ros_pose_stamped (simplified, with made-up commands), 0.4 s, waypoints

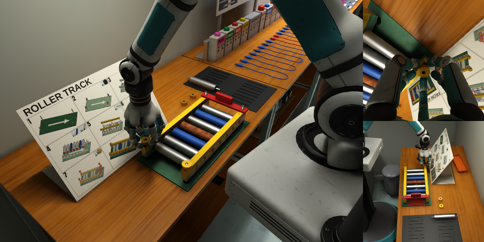R 513 184 83, 0 0 -100, 100 -2 0, 36, tips 0 -26 146, 25 -8 147, 15 21 146, -15 20 146, -25 -8 146. Base. Camera -41 501 662, 60 -50 -63, -65 -76 -1
pose: {position: {x: 0.5128, y: 0.1837, z: 0.0831}, orientation: {x: -0.712, y: -0.702, z: 0.001, w: 0.001}}
gripper: {position: 0.0358}
thumb: {thumb_x: 0.0000, thumb_y: -0.0261, thumb_z: 0.1464}
index: {index_x: 0.0246, index_y: -0.0082, index_z: 0.1467}
middle: {middle_x: 0.0151, middle_y: 0.0214, middle_z: 0.1461}
ring: {ring_x: -0.0151, ring_y: 0.0205, ring_z: 0.1463}
little: {little_x: -0.0249, little_y: -0.0083, little_z: 0.1463}
base: {forward: 0.0000, left: 0.0000, turn_left: 0.000}

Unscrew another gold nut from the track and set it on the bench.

pose: {position: {x: 0.5123, y: 0.1832, z: 0.0830}, orientation: {x: -0.920, y: -0.391, z: 0.002, w: 0.000}}
gripper: {position: 0.0268}
thumb: {thumb_x: 0.0000, thumb_y: -0.0202, thumb_z: 0.1464}
index: {index_x: 0.0196, index_y: -0.0062, index_z: 0.1467}
middle: {middle_x: 0.0131, middle_y: 0.0184, middle_z: 0.1461}
ring: {ring_x: -0.0121, ring_y: 0.0175, ring_z: 0.1463}
little: {little_x: -0.0209, little_y: -0.0063, little_z: 0.1463}
